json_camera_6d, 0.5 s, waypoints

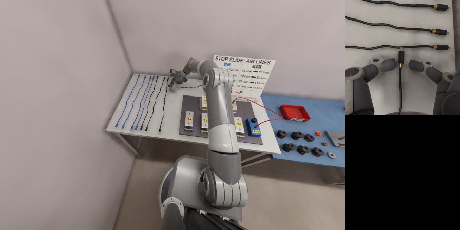R -14 -261 1020, -57 32 76, 14 -87 47, 23, tips 0 -25 158, 30 125 157, 0 22 160, -30 124 157. Base. Head 13 57. Camera 1546, 0 -54 -84
{"arm": {"position": [-0.014, -0.261, 1.020], "rotation": [-0.811, -0.377, -0.448, 0.144, -0.870, 0.472], "gripper": 0.023, "thumb": [0.000, -0.025, 0.158], "index": [0.030, 0.125, 0.157], "middle": [0.000, 0.022, 0.160], "ring": [-0.030, 0.124, 0.157]}, "base": [0.000, 0.000, 0.000], "head": [0.220, 0.997]}

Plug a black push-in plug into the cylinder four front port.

{"arm": {"position": [-0.015, -0.259, 1.023], "rotation": [-0.811, -0.377, -0.448, 0.145, -0.871, 0.470], "gripper": 0.014, "thumb": [0.000, -0.020, 0.158], "index": [0.030, 0.125, 0.157], "middle": [0.000, 0.017, 0.160], "ring": [-0.030, 0.124, 0.158]}, "base": [0.000, 0.000, 0.000], "head": [0.219, 0.997]}
